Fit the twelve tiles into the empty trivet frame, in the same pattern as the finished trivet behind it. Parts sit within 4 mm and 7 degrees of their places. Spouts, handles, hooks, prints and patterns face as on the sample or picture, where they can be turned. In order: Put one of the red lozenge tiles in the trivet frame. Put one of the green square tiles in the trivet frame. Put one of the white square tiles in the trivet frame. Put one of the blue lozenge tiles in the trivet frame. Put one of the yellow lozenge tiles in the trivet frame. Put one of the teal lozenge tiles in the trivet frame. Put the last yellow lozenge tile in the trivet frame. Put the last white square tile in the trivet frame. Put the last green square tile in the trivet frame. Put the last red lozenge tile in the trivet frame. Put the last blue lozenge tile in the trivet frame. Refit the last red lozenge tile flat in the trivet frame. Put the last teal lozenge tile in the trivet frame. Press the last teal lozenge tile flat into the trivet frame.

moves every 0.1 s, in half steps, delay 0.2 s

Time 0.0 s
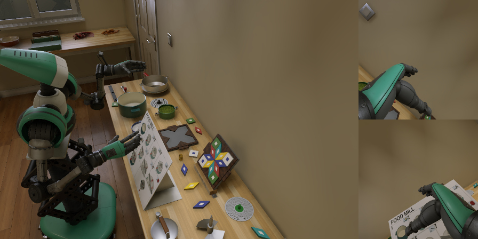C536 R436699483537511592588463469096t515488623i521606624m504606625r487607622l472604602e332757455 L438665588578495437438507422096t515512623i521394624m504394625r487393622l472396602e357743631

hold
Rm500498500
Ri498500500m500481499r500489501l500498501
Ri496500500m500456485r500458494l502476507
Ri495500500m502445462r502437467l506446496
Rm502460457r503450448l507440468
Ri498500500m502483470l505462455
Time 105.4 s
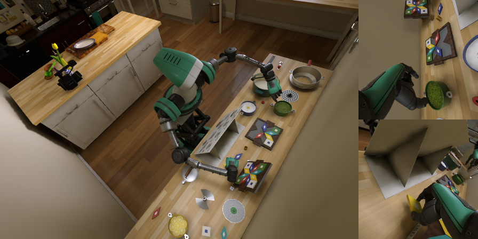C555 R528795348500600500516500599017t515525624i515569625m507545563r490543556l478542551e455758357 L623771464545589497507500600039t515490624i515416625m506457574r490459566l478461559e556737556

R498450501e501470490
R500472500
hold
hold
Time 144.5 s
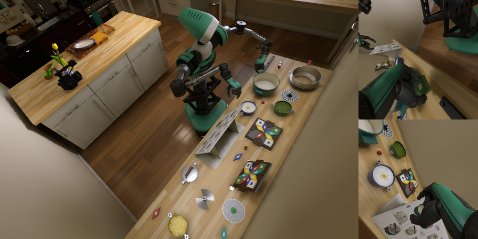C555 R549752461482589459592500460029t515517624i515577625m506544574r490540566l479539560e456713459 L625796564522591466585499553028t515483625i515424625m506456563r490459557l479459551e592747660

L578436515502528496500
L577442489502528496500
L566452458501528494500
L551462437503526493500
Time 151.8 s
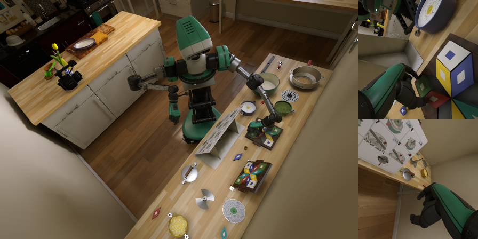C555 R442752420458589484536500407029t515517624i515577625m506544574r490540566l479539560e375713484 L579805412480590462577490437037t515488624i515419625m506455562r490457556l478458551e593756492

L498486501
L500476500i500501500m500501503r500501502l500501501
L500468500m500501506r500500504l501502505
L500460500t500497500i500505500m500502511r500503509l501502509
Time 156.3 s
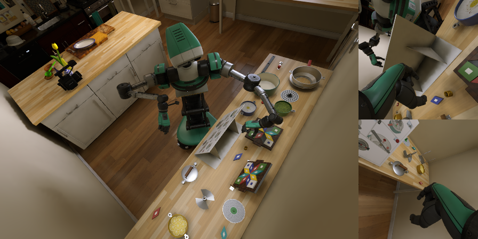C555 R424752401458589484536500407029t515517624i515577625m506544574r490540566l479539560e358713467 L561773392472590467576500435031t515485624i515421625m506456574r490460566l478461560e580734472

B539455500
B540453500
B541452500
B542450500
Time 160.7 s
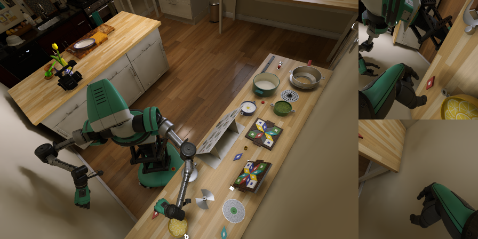C555 R318752290458589484536500407029t515517624i515577625m506544574r490540566l479539560e250713354 L421784282467590472564500423031t515485624i515421625m506456574r490460566l478461560e468740355

L443568502500512500500
L463564503498510501500
L479552502498508501500
L491540501
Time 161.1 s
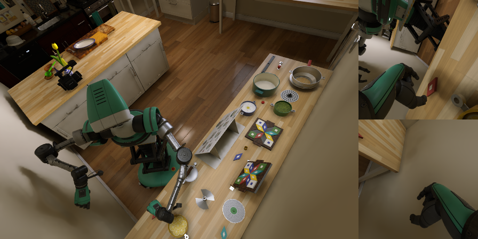C555 R317752290458589484536500407029t515517624i515577625m506544574r490540566l479539560e250713354 L407797283465590476557500418031t515485624i515421625m506456574r490460566l478461560e461746350

L497522499500502500500
hold
hold
hold
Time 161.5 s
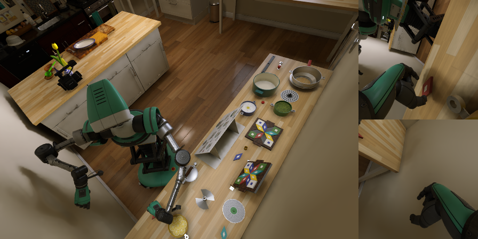C555 R318752290458589484536500407029t515517624i515577625m506544574r490540566l479539560e250713354 L405804283464590476555500416031t515485624i515421625m506456574r490460566l478461560e458750349

L498498494501504502500
L495500489501506502500
L496508491
L498516497
L500520500
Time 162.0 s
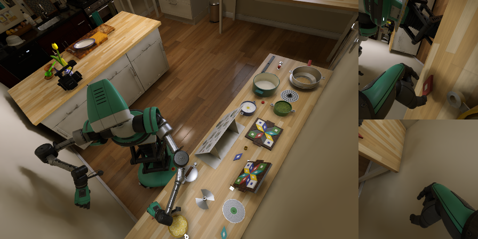C555 R318752290458589484536500407029t515517624i515577625m506544574r490540566l479539560e250713354 L404805281462590478553501415031t515485624i515421625m506456574r490460566l478461560e456750348

L501520502t500497500i500503500
L501518502i500502500e497500499
L500512500t500492499i500507499m500500498r500500498l501500498e499498498
L499504498t499500500i500500501m499500500r501500500l501500500
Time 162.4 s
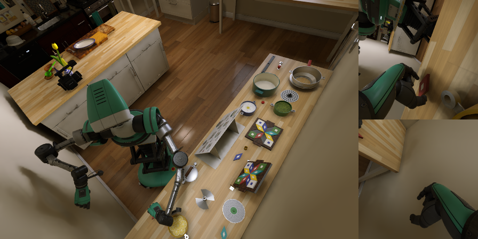C555 R318752290458589484536500407029t515517624i515577625m506544574r490540566l479539560e250713354 L404809281462590478553501415029t515484624i515423625m506456574r490460566l478461560e454751347

L500502500t500495500i500505500m500500499r500500499l500500499
Lt500502500i500499500m500500501r500500501l500500501
Lt500499500i500503500
Lt500496500i500504500
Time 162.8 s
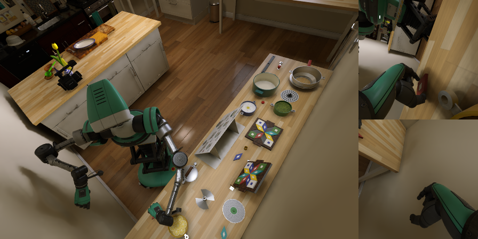C555 R318752290458589484536500407029t515517624i515577625m506544574r490540566l479539560e250713354 L404810281462590478553501415023t515479624i515426625m506457573r490460565l479461559e454751347

Lt500493500
Lt500496500i500505500
Lt500501500i500501500
Lt501496499i501507499m500500499r500500499l500500499
Lt501489498i501512497m500500497r500500497l500500497
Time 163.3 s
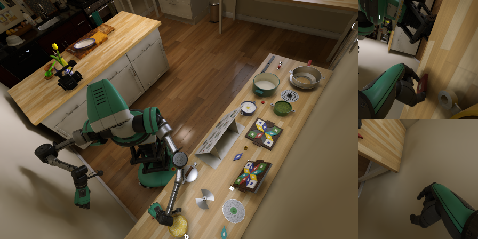C555 R318752290458589484536500407029t515517624i515577625m506544574r490540566l479539560e250713354 L404810281462590478553501415018t515476624i515429626m506457574r490460566l479461560e454751347

Lt501486497i501514497l501500497
Li501512497m500500497r500500497
L500492500t501485497i502514497m500500497r500500497l501499497
L500484500m500500497
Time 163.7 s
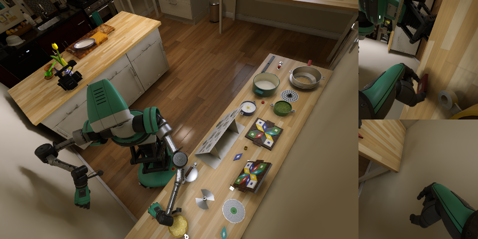C555 R318752290458589484536500407029t515517624i515577625m506544574r490540566l479539560e250713354 L404810281462590478553501415017t515476624i515432625m506457572r490460564l479461557e454751347

L500472500m500500497r500500497l500500498
L501466502m500500497r500500497l500500498
L501460502500494500500
L503454501501484502500m500500497r500499498l500499498
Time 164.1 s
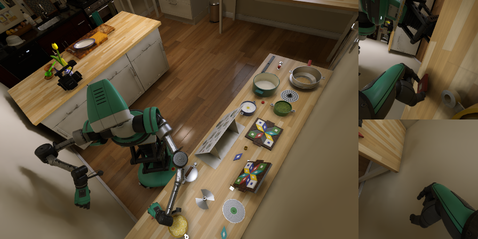C555 R318752290458589484536500407029t515517624i515577625m506544574r490540566l479539560e250713354 L405807281463590478553501415016t515475624i515431626m506456568r490460560l479460555e455750347

L507440500501476502500
L516428499501470502500e542474523
L527418497502466503500m500499498r499499499l500499499e545468528
L535416495504462502500
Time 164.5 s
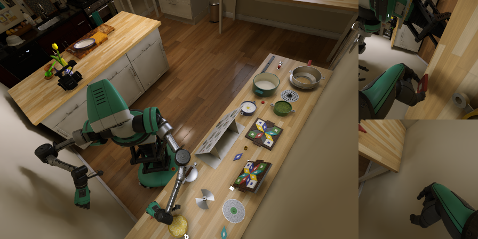C555 R317752290458589484536500407029t515517624i515577625m506544574r490540566l479539560e250713354 L405798281464590475561502420016t515475624i515431626m506456565r491459558l479459552e460748350

L545418491504460502500
L553422489502460503500m500499500r500499499
L562428487501460504500
L566434487501460504500
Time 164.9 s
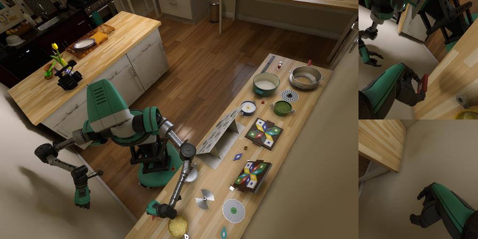C555 R318752290458589484536500407029t515517624i515577625m506544574r490540566l479539560e250713354 L412781279471590468579504439017t515475624i515431626m506455563r490458557l478458551e469741355

L569438485502460503500
L571442484502462503500e525472527
L574446481501462504500
L577450482501460504500
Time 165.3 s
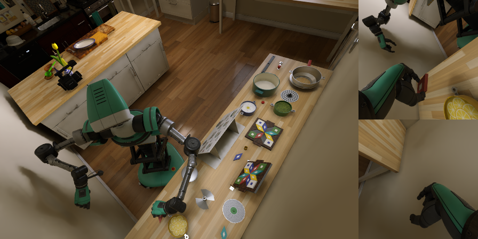C555 R318752290458589484536500407029t515517624i515577625m506544574r490540566l479539560e250713354 L426767276479590462593506464017t515475624i515431626m506455563r490458556l478458551e475737362

L580452482501460504500
L581458481499460503500
L582460479499460503500
L580464480499462503500
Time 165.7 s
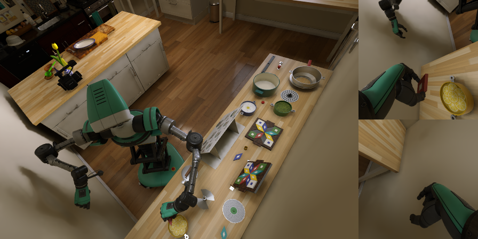C555 R318752290458589484536500407029t515517624i515577625m506544574r490540566l479539560e250713354 L442757272488590458599509491017t515475624i515431626m506455563r490458556l478458551e480733367

L574472481499466503500e507484510
L564480484499470503500e506484508
L550488488498476501500
L535492491500484500500
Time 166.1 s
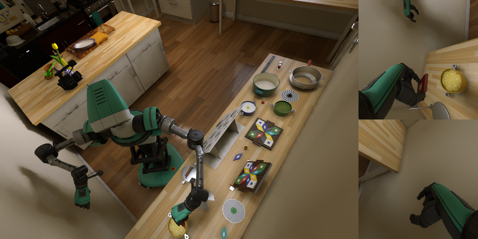C555 R318752290458589484536500407029t515517624i515577625m506544574r490540566l479539560e250713354 L459750267497590456598512517017t515475624i515431626m506455563r490458556l478458551e481730370

L518496495500492500500
hold
hold
hold
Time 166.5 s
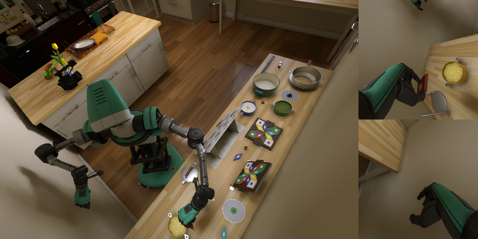C555 R318752290458589484536500407029t515517624i515577625m506544574r490540566l479539560e250713354 L467748265502590456595513530017t515475624i515431626m506455563r490458556l478458551e482729370

B500501503
B500505510
B501510522
L506500501 B501516534
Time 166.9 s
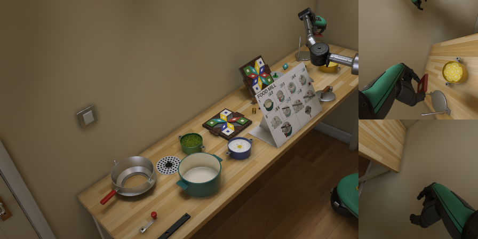C537 R831749719544589509478500598029t515517624i515577625m506544574r490540566l479539560e888710645 L687745765504590544402512485017t515475624i515431626m506455563r490458556l478458551e657726663

B502522546
B502527555
B502530564
B501533571
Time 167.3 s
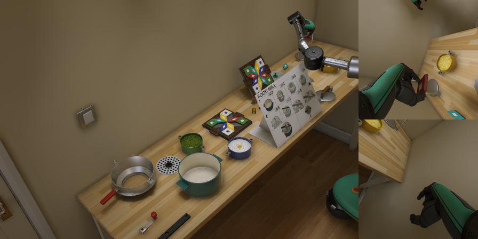C537 R811749725542589514468500595029t515517624i515577625m506544574r490540566l479539560e878710656 L663745756499590544404512474017t515475624i515431626m506455563r490458556l478458551e646726654

B501535577
B501537581
B501539583
B501539583
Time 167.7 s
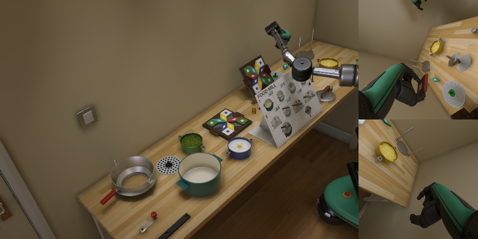C537 R771749732539589522450501586029t515517624i515577625m506544574r490540566l479539560e852710677 L620745732491590543411512455017t515475624i515431626m506455563r490458556l478458551e625726630

B501538581
B501536578
B502534572
B502530565
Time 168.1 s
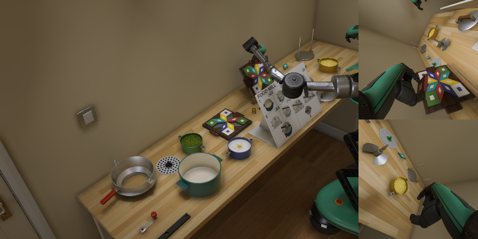C537 R725749730533589531431501572029t515517624i515577625m506544574r490540566l479539560e816710695 L577746694481590540424513436017t515475624i515431626m506455563r490458556l478458551e607726596

B501526557
B501522547
B501517536
B501511525
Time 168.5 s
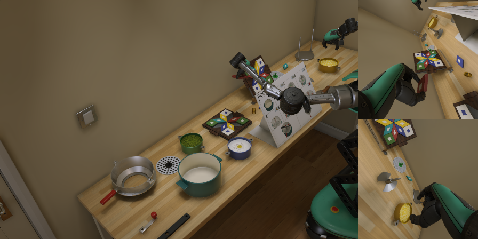C537 R690749721527589536419501559029t515517624i515577625m506544574r490540566l479539560e785710703 L552746659474590536437513423017t515475624i515431626m506455563r490458556l478458551e598726566

B501505513
hold
hold
hold
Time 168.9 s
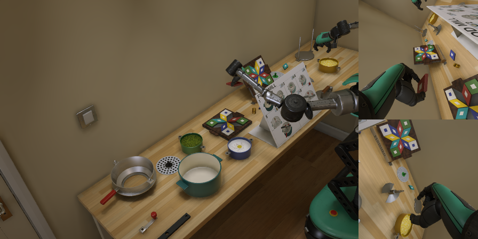C537 R679749716525589538416501554029t515517624i515577625m506544574r490540566l479539560e772710705 L545745646472590535442513420017t515475624i515431626m506455563r490458556l478458551e597726553

hold
hold
hold
hold
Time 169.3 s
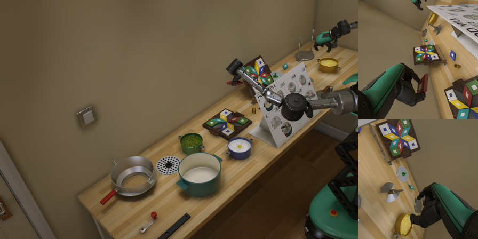C537 R680749716524589538416500554029t515517624i515577625m506544574r490540566l479539560e772710705 L546745647472590534442512420017t515475624i515431626m506455563r490458556l478458551e597726554

hold
L499500487500496500500
L497504473500494500500
L493514454500488500500
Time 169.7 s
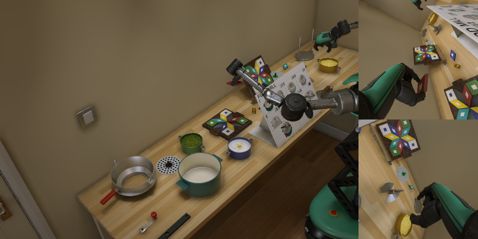C537 R680749717524589538416500554029t515517624i515577625m506544574r490540566l479539560e772710705 L546745647472590534442512420017t515475624i515431626m506455563r490458556l478458551e597726554

L490526442500484500500
L480544434500480500500
L469562436500476500500
L454578459500474500500
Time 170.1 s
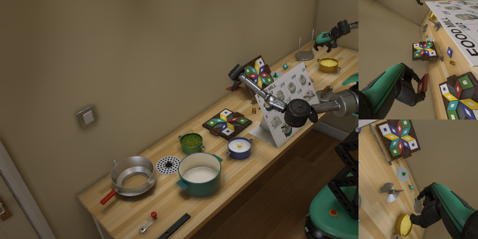C537 R680749716524589538416500554029t515517624i515577625m506544574r490540566l479539560e772710705 L544749637468590531450512415017t515475624i515431626m506455563r490458556l478458551e598727545

L444588484500472500500
L440594509500472500500
L443596520500472500500
L451598524499472501500e492522535
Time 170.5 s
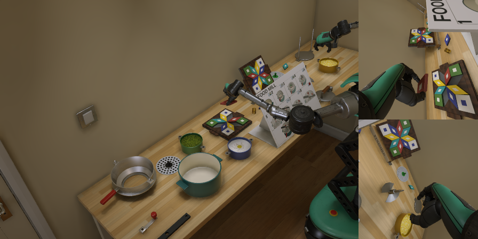C537 R680749716524589538416500554029t515517624i515577625m506544574r490540566l479539560e772710705 L534766630463590525466512407017t515475624i515431626m506455563r490458556l478458551e600731538

L461600523500472503500e493522534
L471592519501476501500e498524527
L482582513501480501500
L491566508499484501500
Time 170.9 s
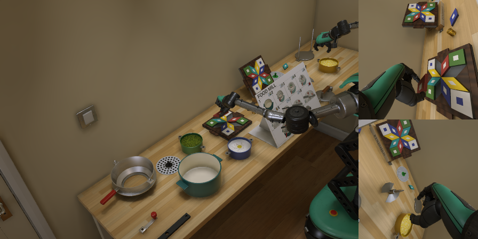C537 R680749717524589538416500554029t515517624i515577625m506544574r490540566l479539560e772710705 L524786634459590517485512402017t515475624i515431626m506455563r490458556l478458551e599736545

L497546506499486501500
L500526503
hold
L500498500501500501500
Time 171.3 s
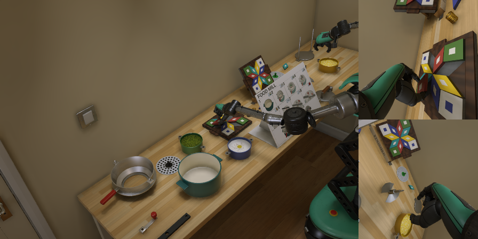C537 R680749716524589538416500554029t515517624i515577625m506544574r490540566l479539560e772710705 L522799635457590512496511401017t515475624i515431626m506455563r490458556l478458551e599740548

hold
hold
L497506497501500501500
L494512497
